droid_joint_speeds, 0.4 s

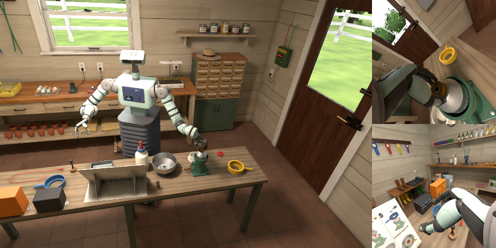R joints 22 42 -21 128 37 -95 140, 501 -215 339, 59 50 -63, 65 -76 0, 37, tips 13 5 105, 13 73 106, 5 37 62. L joints 15 32 34 91 53 -164 152, 298 624 225, 0 -1 -100, 59 -80 1, 38, tips 13 -14 104, 18 -65 105, 3 -65 106. Torso joints 362. Base. Camera 1595 704 1274, -83 -14 -54, -20 98 5

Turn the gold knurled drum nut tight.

[0.01, 0.00, 0.00, -0.02, 0.00, 0.01, -0.01, 0.54, 0.000, 0.000, 0.000, 0.000, 0.000, 0.000, 0.000, 0.000, 0.000, 0.01, 0.00, -0.01, -0.01, -0.01, 0.00, 0.01, 0.56, 0.000, -0.006, 0.000, 0.000, 0.006, 0.000, 0.000, 0.008, 0.000, 0.000, 0.000, 0.000, 0.000]
